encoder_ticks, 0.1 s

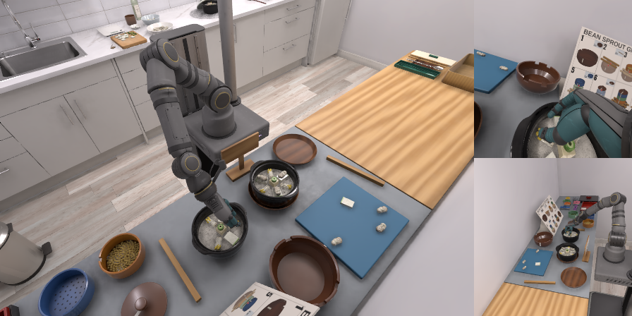R joints 93 38 54 114 24 21 -46, 444 -213 88, 13 40 -91, 95 -30 0, 13, tips 13 21 105, 13 56 106, 5 37 59. Torso joints 568. Base. Camera 748 -409 727, -56 40 -72, 62 79 -5
3102,2475,2664,3344,2315,2287,1530,13,13,21,105,13,56,106,5,37,59,568,0,0,2048

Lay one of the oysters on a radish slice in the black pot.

3017,2433,2662,3335,2326,2281,1596,15,13,20,105,13,59,106,5,37,60,568,0,0,2048
